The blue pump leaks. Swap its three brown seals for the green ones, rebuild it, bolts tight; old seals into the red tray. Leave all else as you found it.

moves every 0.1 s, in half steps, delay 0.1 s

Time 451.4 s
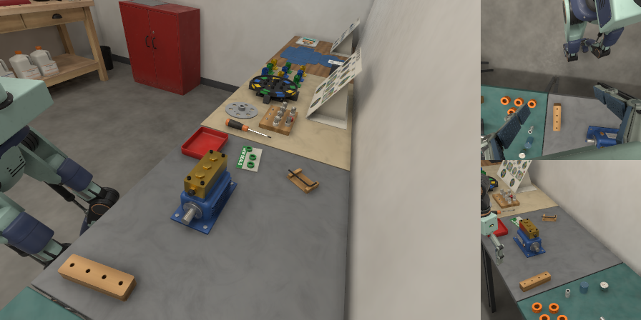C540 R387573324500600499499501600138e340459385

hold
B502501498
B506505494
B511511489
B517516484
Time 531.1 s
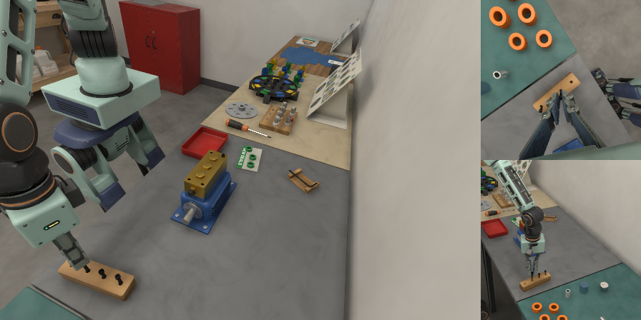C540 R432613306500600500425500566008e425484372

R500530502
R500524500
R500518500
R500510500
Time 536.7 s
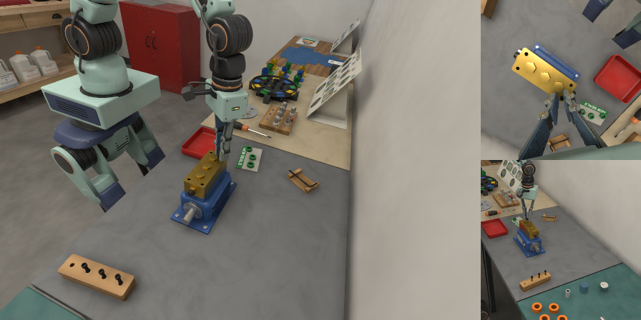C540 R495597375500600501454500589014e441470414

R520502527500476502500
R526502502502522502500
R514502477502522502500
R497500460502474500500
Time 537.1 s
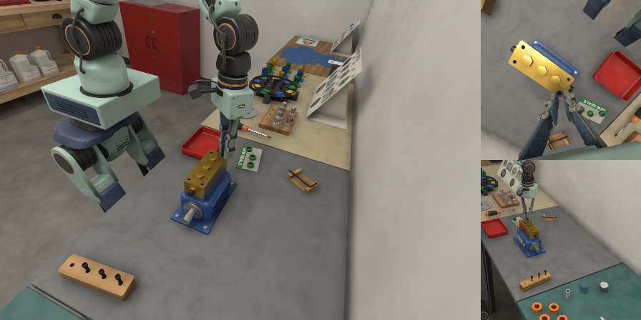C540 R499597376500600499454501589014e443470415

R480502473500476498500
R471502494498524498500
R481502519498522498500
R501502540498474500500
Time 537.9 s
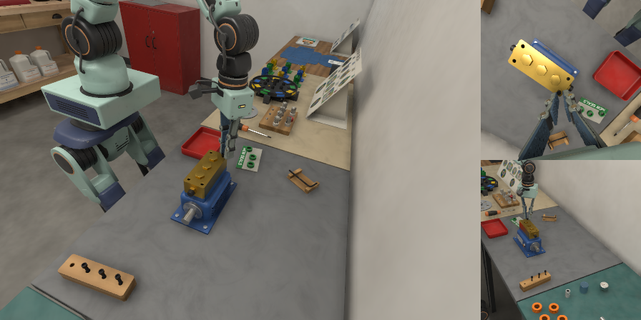C540 R499597376500600500453500589014e443470414

R478500474498476498500
R471502494498526498500
R485502521498522500500
R503502542498474500500
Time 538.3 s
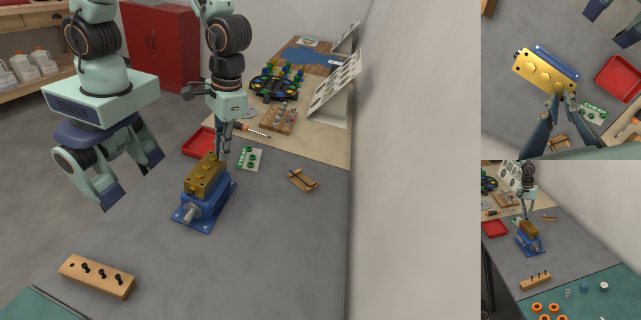C540 R495597375500600501454500589014e441470413

R520502527500476500500
R526502502504522502500e530516502
R514502477504520504500e527516492
R497500460502474500500
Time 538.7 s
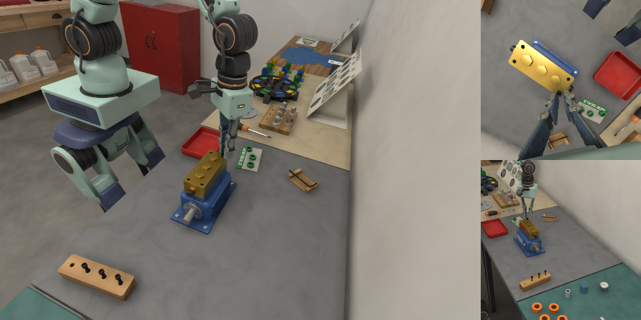C540 R499597376500600500453500589014e443470415

R480500473500476498500
R471502494496524498500
R483502521498522498500
R503502540500474500500
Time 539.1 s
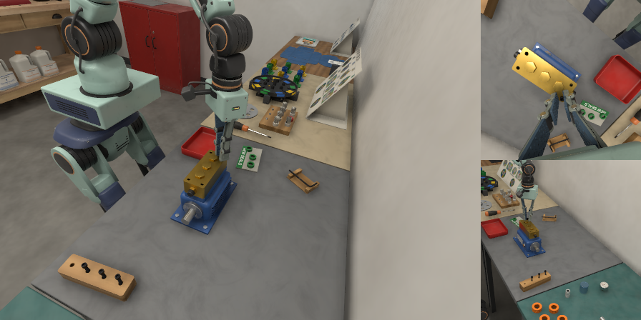C540 R495597375500600500453500589014e442470414

R520502527500476502500
R528502502502522502500
R514502477502522502500
R495500462502474500500
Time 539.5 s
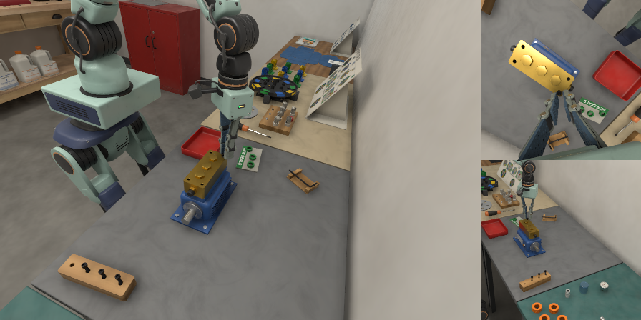C540 R499597376500600499454500589014e443470415

R485500463500456498500
R492500467498476498500
hold
R506502477
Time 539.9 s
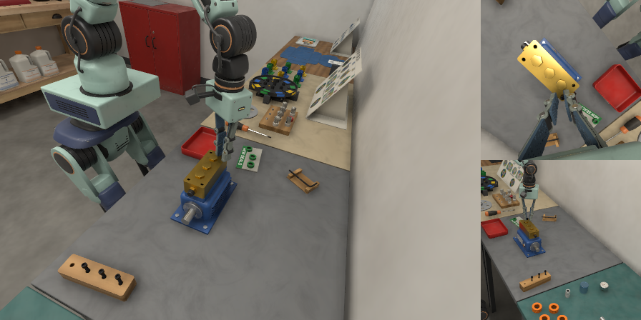C540 R497597374499600502437498577016e442471411

hold
R499502488496520496500
R486502505496548498500
R490502523496528498500
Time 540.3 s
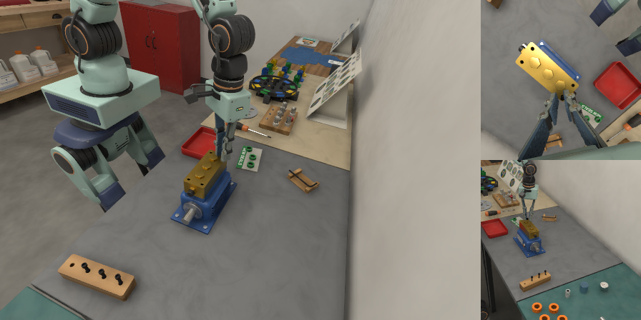C540 R496597374500600501446499584014e442470412

R507500538498474500500
R522500524500476500500
R524502500502524502500
R513502479502522502500
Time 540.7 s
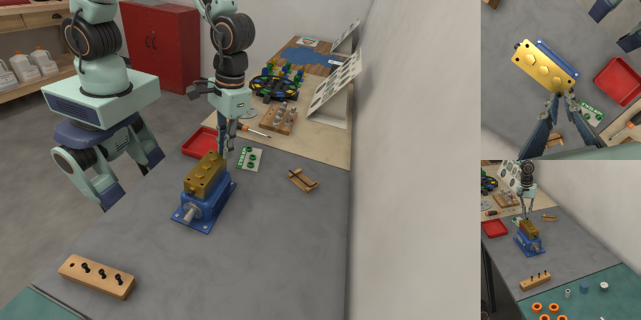C540 R498597377501600499447501585014e441469414

R493500462502472500500
R478500476500476498500
R474500498498524498500
R490500523498522498500
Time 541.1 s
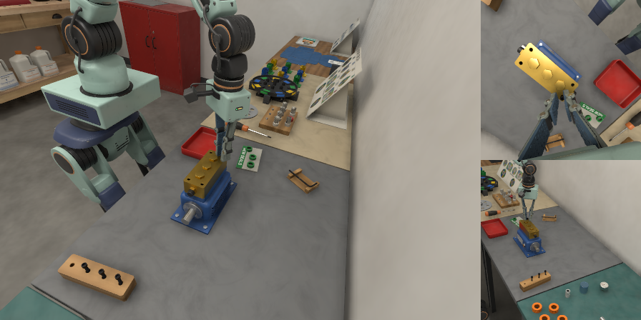C540 R496597374500600501447499585014e442470412

R509500539500474500500
R520500525500474502500
R522502498502522502500e526514504
R512502477502522502500
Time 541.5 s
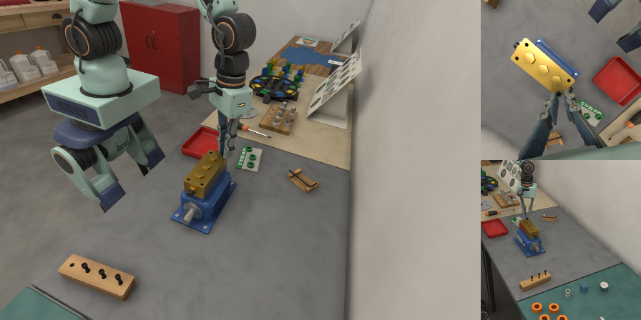C540 R498597377500600499446501584014e441469414

R498500468502474500500
R486500477500466498500
R485500491498500498491
R492500503498518498500
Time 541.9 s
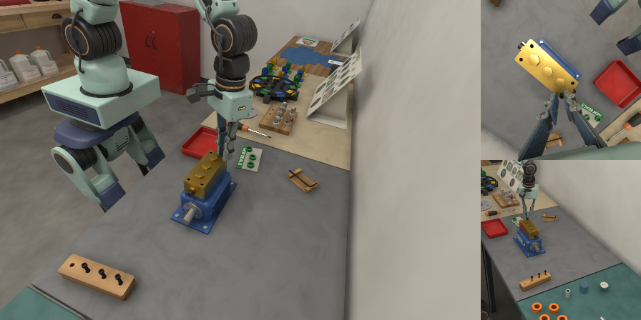C540 R497597375500600501441499581015e443471413

hold
R500498500498502500500
hold
hold
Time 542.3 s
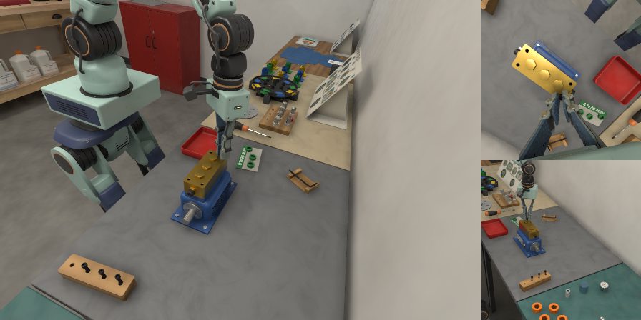C540 R496597375500600500448500586009e442470414

R500500500500494500500
R500498500500466500500
R500494500500442500500
R500492500500456500500
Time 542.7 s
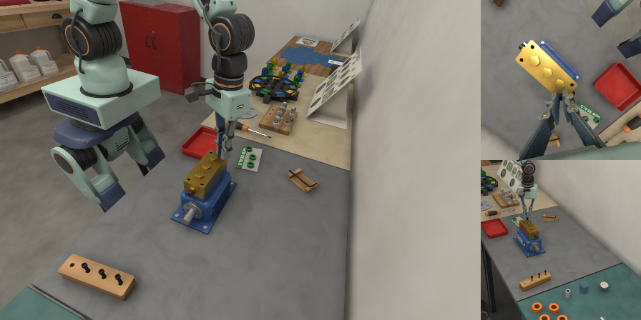C540 R497597375500600500434500575009e441470413

hold
R500496500
R500492500
R500478500
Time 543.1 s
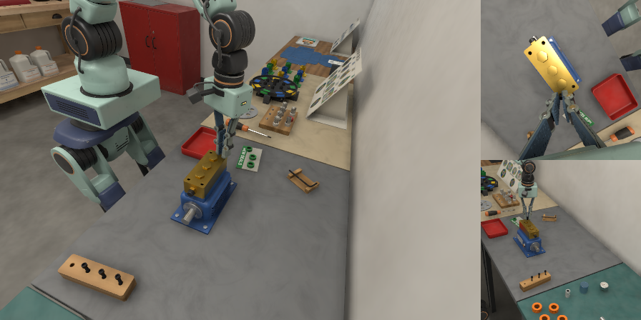C540 R497595375500600500425500566009e440469413

R500464500
R500450500
R498444498
R485454487
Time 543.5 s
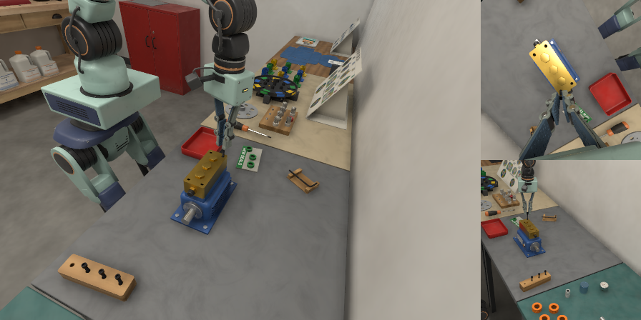C540 R496586375500600500425500566009e436467414

R470468474
R449484454
R429494435
R418502426
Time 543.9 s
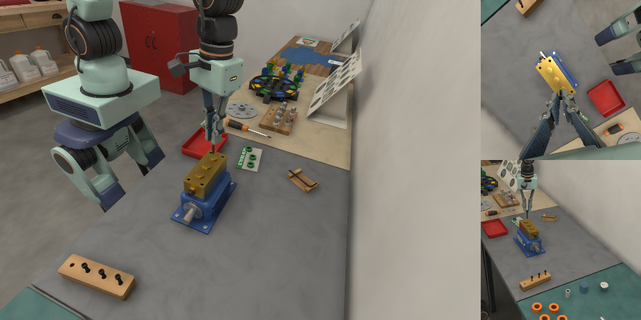C540 R488580367500600500425500566009e430465415

R416504424
R416508424500500500500
R416516424
R418528426
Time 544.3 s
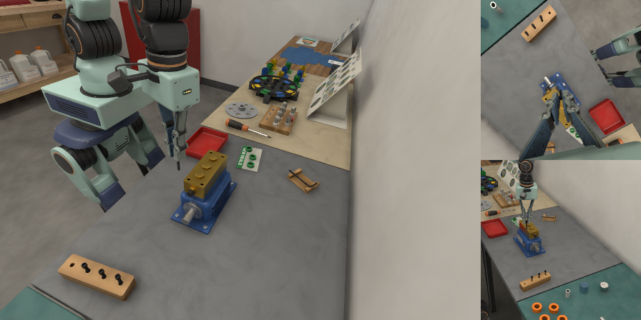C540 R469582351500600501425500566009e425464411

R421536428
R418540426
R418540426
R420542426
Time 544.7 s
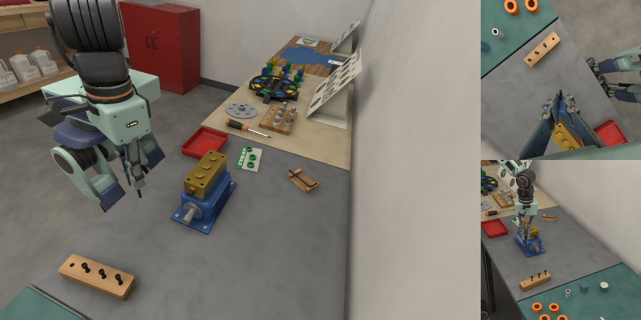C540 R451590334500600501425500566009e425467401

R421542428498500500500
R421542428
R423542431e496532438
R438544444
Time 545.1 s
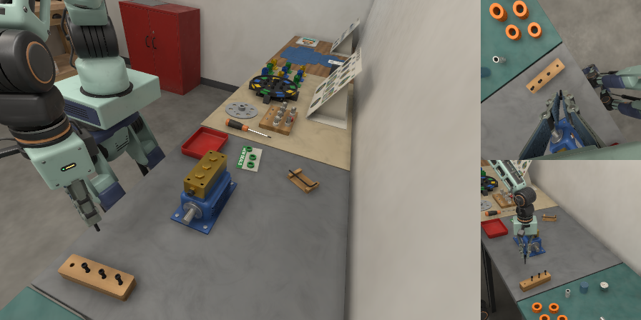C540 R433599318500600501425500566009e424473388

R457544459
R476542478
R489538491
R498522498
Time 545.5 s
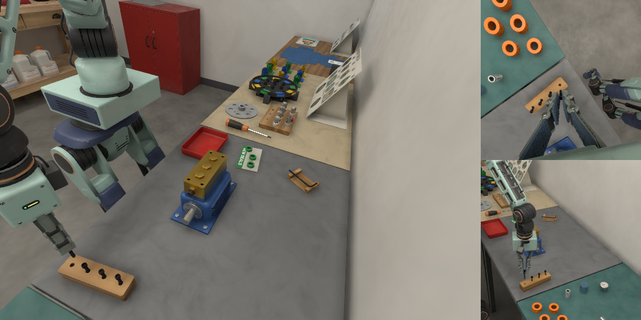C540 R424609311500600501425500566009e423479377

hold
hold
hold
hold
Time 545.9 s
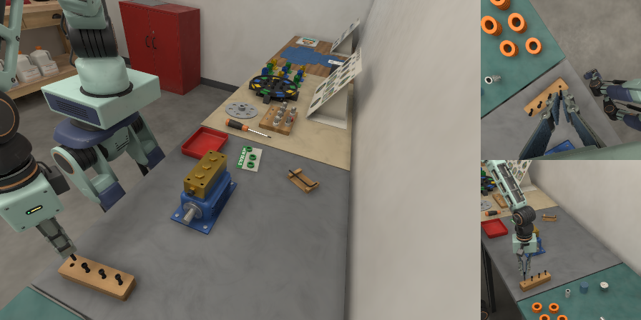C540 R424610311500600500425500566009e423481375

R496504494
R489510489
R491516491
R498520496
R502526500
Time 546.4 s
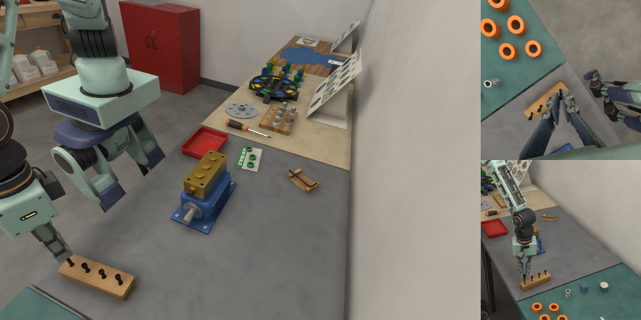C540 R423612309500600500425500566009e423482373

R502530500
R500526500
R498518500
R500508500
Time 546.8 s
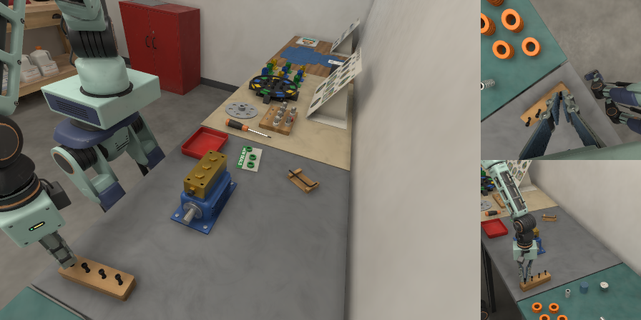C540 R423618309500600500425500566009e423485370

R500502500
hold
hold
R500502500500500500504
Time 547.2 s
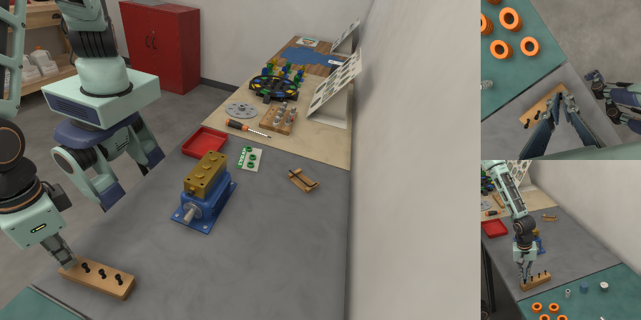C540 R423619309500600500425500566009e423485370

hold
hold
hold
R500490500
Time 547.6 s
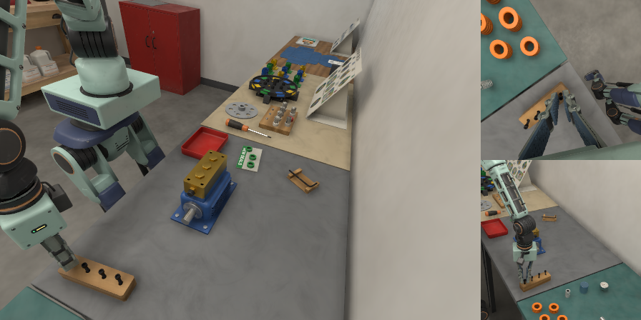C540 R423620309500600500425500566013e423485370

R500472500
R509456507500498500540
R526448522500496500540
R547446541500494500540
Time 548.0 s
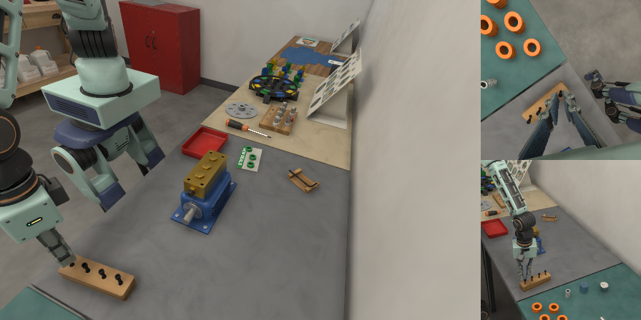C540 R423614310500600500425500566013e423483373

R566446557500490500540e519460565
R577450567502488500540e519464567
R581450570502488500539e513466567
R581450570502488500500
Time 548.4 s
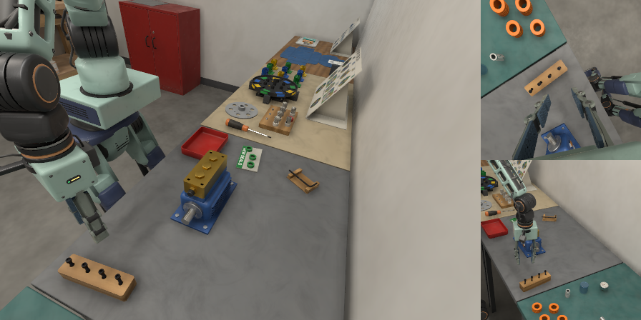C540 R435604319500600499421500561052e426474386

R579452568500486500500
R579458568502486500500
R583468572502488500500
R590478576502486500500
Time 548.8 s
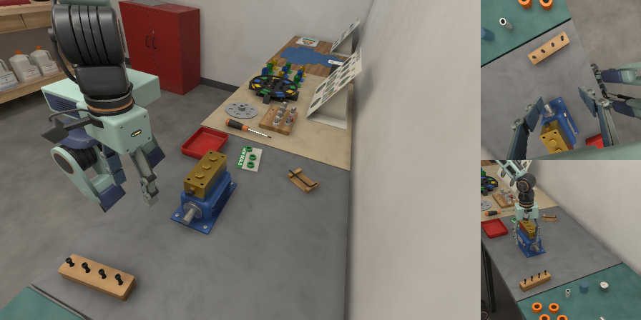C540 R455592336500600499415500552084e426468400

R590490576500486500500
R588496574502486500500
R583500572502488500500
R573506563500488498500
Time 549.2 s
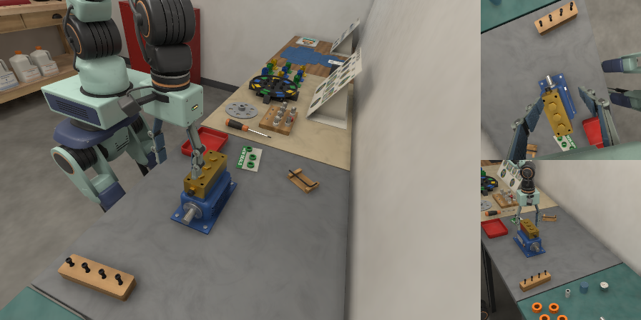C540 R474589353500600500410500543084e429466407

R553518546500492498500
R530534526502496500500
R513548509
R502552502
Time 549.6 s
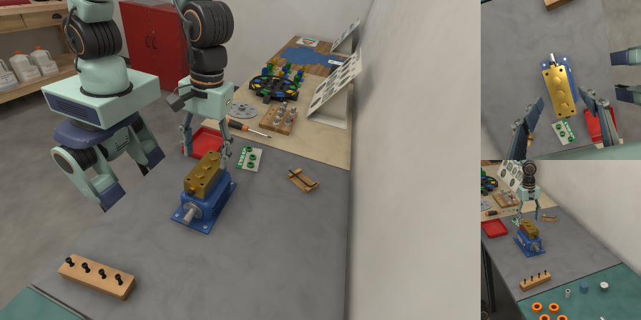C540 R486591363500600499407500538084e435468409

R498548498500500498500
R500534498500500498460
R500516500
hold
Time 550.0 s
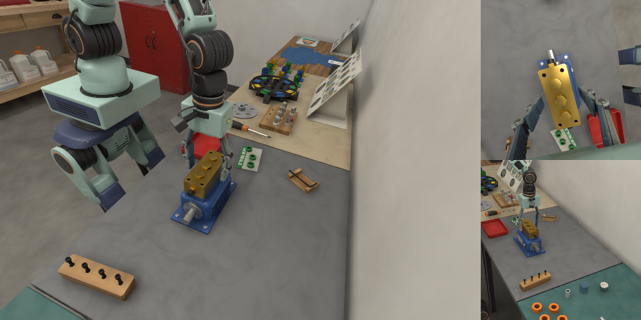C540 R487603363500600500407500537084e440471405

hold
hold
hold
hold
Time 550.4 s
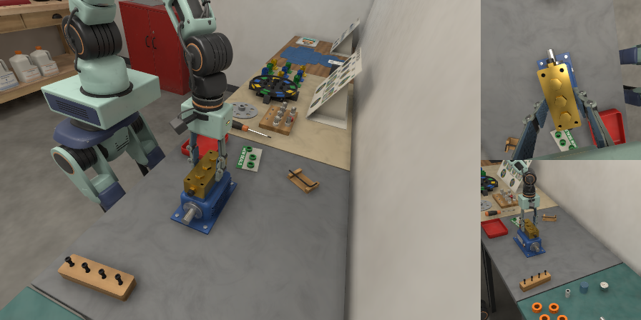C540 R487603364500600500407500537056e440471405

hold
hold
hold
R500488500
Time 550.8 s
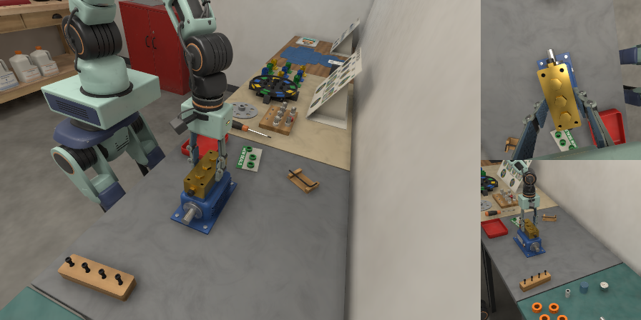C540 R487603364500600500407500537055e440471405

R500474500
R500460498
R500450498
R500442500
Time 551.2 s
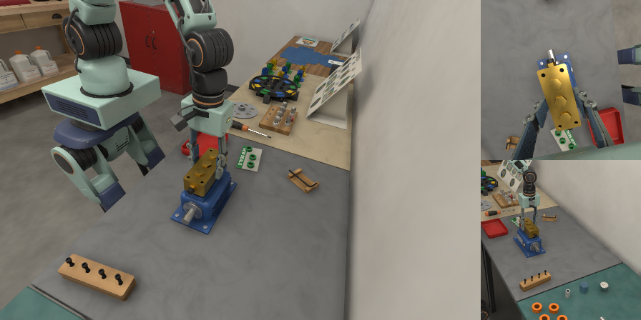C540 R487600363500600500407500537055e438470406

R502444500
R510454495
R520466493
R539476485e524510496
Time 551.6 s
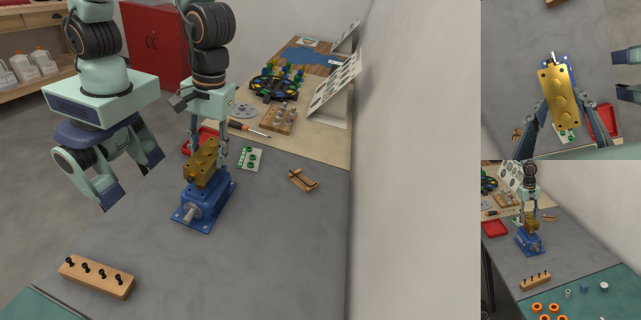C540 R488591363500600500407500537055e434468409

R551490480e541520489
R560506476e549530480
R558518476e548534474
R553528478
